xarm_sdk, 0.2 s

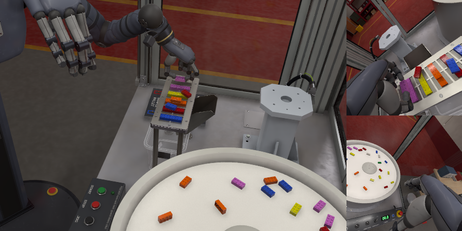R 610 -11 1382, 0 0 -100, 100 0 0, 96, tips 15 -12 123, 21 106 124, 4 106 125, -13 107 122, -28 104 102. L 397 481 1008, 0 0 -100, -80 -60 0, 16, tips 17 -26 107, 18 -68 108, 6 -45 63, -10 -43 56, -22 -42 51. Base. Camera 1146 -297 1721, -55 56 -62, 68 73 6
right.set_servo_cartesian([610.0, -10.8, 1381.6, -180.0, 0.0, 90.0])
right.set_gripper_position(850)
right.move_thumb(14.9, -12.0, 123.1)
right.move_index(21.1, 105.6, 124.2)
right.move_middle(3.9, 106.3, 125.3)
right.move_ring(-12.5, 106.7, 121.6)
right.move_little(-28.1, 104.3, 102.2)
left.set_servo_cartesian([396.5, 481.1, 1008.1, -180.0, 0.0, -52.9])
left.set_gripper_position(139)
left.move_thumb(17.4, -25.5, 106.8)
left.move_index(17.6, -67.7, 107.8)
left.move_middle(6.4, -44.9, 63.0)
left.move_ring(-9.9, -42.5, 56.2)
left.move_little(-21.9, -41.9, 50.9)
base.move(0.0, 0.0, 0.0)

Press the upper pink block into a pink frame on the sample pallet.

right.set_servo_cartesian([610.3, -10.2, 1381.3, -180.0, 0.0, 90.0])
left.set_servo_cartesian([397.0, 481.9, 1018.2, -180.0, 0.0, -52.9])
left.set_gripper_position(5)
left.move_thumb(17.6, -34.2, 103.4)
left.move_index(18.7, -58.6, 103.8)
left.move_middle(6.5, -44.4, 63.3)
left.move_ring(-9.8, -42.4, 56.8)
left.move_little(-21.6, -42.0, 50.7)
base.move(-0.2, 0.0, 0.0)
